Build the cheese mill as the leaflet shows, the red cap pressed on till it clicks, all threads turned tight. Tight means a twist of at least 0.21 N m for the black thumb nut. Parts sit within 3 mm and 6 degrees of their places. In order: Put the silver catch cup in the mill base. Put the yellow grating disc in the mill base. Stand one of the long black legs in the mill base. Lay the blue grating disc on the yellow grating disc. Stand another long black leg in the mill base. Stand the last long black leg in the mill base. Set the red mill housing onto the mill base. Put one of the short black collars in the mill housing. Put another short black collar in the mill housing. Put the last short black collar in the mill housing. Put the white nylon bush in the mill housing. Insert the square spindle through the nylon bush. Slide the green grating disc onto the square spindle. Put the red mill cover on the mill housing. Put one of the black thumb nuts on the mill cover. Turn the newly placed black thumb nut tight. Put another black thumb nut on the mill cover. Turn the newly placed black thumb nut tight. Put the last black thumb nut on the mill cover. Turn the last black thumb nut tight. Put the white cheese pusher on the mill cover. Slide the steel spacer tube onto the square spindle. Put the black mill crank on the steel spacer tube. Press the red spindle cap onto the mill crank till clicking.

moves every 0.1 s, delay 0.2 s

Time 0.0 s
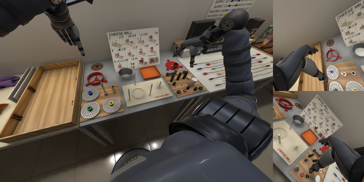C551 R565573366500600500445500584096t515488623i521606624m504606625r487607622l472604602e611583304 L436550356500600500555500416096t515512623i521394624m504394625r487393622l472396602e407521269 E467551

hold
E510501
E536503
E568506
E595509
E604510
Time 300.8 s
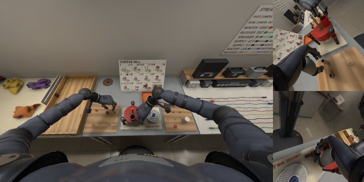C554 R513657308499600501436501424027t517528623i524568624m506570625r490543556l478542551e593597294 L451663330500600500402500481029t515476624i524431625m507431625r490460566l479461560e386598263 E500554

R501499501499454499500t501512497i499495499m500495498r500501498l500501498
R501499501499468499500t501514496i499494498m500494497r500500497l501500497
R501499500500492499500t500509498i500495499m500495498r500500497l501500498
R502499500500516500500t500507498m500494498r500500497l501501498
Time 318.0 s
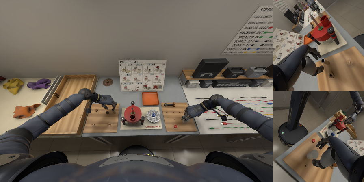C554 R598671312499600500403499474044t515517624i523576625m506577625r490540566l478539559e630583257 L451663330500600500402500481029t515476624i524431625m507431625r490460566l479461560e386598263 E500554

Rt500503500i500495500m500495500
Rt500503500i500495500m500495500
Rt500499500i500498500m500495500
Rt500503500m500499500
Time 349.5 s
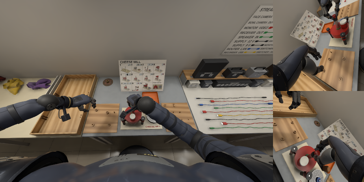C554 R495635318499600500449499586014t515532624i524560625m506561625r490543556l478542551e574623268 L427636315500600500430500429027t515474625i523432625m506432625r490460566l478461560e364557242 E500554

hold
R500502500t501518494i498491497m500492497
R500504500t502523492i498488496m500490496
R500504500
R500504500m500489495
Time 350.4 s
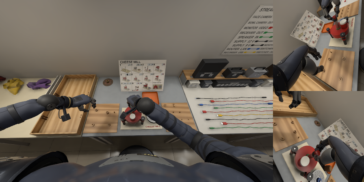C554 R494637318499600501449499586012t515532624i524558625m507561624r490543556l478542551e575623268 L427636316500600501430501429027t515474625i523432625m506432625r490460566l478461560e364557242 E500554

hold
hold
R501502500
R501498500
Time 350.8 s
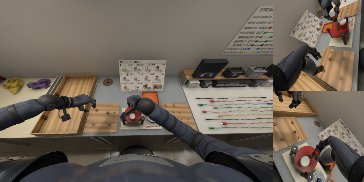C554 R494637318498600501449498586012t515532624i524558625m506560624r490543556l478542551e575623268 L427636316500600501430501429027t515474625i523432625m506432625r490460566l478461560e364557242 E500554

R501498500499502500500
R500498500500504500500
R500498499500505500500
R500499499500504500500
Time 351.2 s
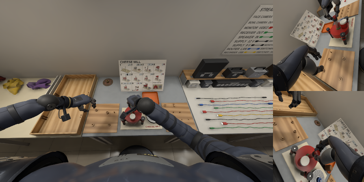C554 R495637317499600500451499587012t515532624i525558625m506561625r490543556l478542551e574623267 L427636315500600500430500429027t515474625i523432625m506432625r490460566l478461560e364557241 E500554

hold
hold
Rt503521493i497490496m499490496
Rt501507498i499497499m500497499
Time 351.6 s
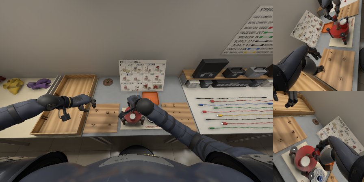C554 R495637317499600500455499589012t515532624i525558625m506561625r490543556l478542551e573624266 L427636315500600500430500429027t515474625i523432625m506432625r490460566l478461560e364557242 E500554

Rt500499500i500501500m500501500
Rt500498500i501502500m500502500
Rt500497500i500503500m500503500
Rt500497500i500504500m500504500
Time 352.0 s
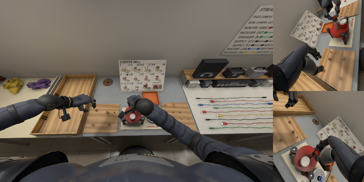C554 R495636317499600500455499589016t515530624i525560625m506562625r490543556l478542551e573624267 L427636315500600500430500429027t515474625i523432625m506432625r490460566l478461560e364557242 E500554

Rt500495500i500507500m500506500r500498504l500498503
Ri499506500m500503500l500499503
Rt500498500m500502500r500498507l501498506
Rr500500504l501499503
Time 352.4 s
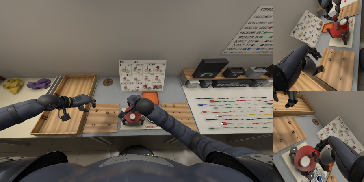C554 R495636317499600500455499589025t515526624i525566625m506568625r490542558l478541552e573624267 L427636315500600500430500429027t515474625i523432625m506432625r490460566l478461560e364557242 E500554

Rr500500502
Rr500500502l500500502
hold
Rr500500502
Rr500500502l500500502
hold
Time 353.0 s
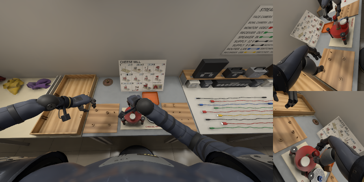C554 R495636317499600500455499589028t515525624i524568625m506568625r490541565l478540558e573624267 L427636315500600500430500429027t515474625i523432625m506432625r490460566l478461560e364557242 E500554

hold
R502490500r500499501l501499501 Lt500508500i500492500m500492500
R506480499t500496500i500505500m500504500 Lt500516500i500483500m500484500
R520476497t500488500i500513500m500513500 Lt500520500i500480500m500480500
R536476495t500480500i500521500m500520500
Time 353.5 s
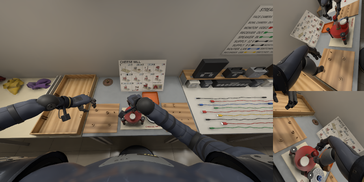C554 R496632317499600500455499589029t515524624i524569625m506569625r490540566l479539560e573623268 L427636315500600500430500429041t515481625i523425626m506425625r490460566l478461560e364557242 E500554

R545477494t500478500i500521500m500521500
R548479496m500514500
R547482505
R545485512
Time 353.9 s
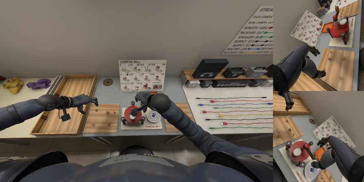C554 R513622315499600501455499589075t514502625i524593626m506592625r490540566l479539560e585620267 L427636315500600500430501429069t515495625i523411625m507411625r490460566l478461560e364557242 E500554

R545487506
R546489495
R539495489
R522499492
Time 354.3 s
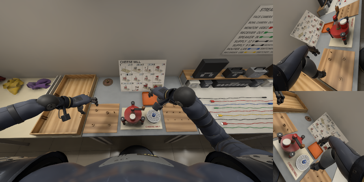C554 R534616317499600500455499589080t514499624i524594626m506594625r490540566l479539560e602614261 L427636315500600500430500429069t515495625i523411625m506411625r490460566l478461560e364557241 E500554

hold
hold
hold
hold
